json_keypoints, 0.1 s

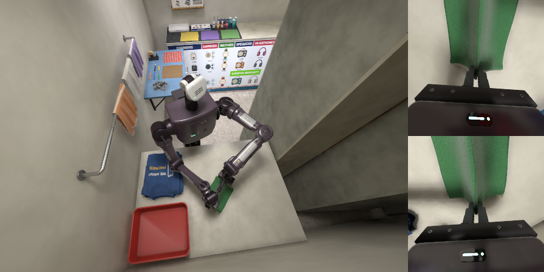R 526 -107 74, 4 -3 -100, 88 47 2, 8. L 437 61 80, 5 -3 -100, -89 -46 -3, 9. Base. Camera 633 -186 1212, -48 21 -85, 43 90 -2
{"right": {"points": [520.8, -102.9, 193.9, 513.6, -113.2, 73.7, 538.4, -100.0, 74.4]}, "left": {"points": [431.4, 64.7, 200.0, 424.9, 54.5, 79.8, 450.1, 67.7, 80.7]}, "base": [0.0, 0.0, 0.000]}

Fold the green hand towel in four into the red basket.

{"right": {"points": [519.0, -106.3, 225.0, 517.4, -112.7, 104.5, 540.3, -100.9, 106.3]}, "left": {"points": [430.5, 61.7, 233.3, 431.0, 56.3, 112.8, 453.3, 67.7, 115.0]}, "base": [0.1, 0.0, 0.000]}
